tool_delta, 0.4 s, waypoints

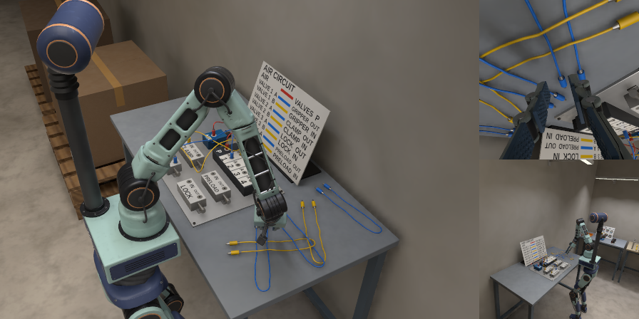R 103 1091 1067, 3 84 54, -100 -1 7, 30. Base. Camera 1161, 0 61 79, 100 -1 0

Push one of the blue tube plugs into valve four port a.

R479499544500474499497
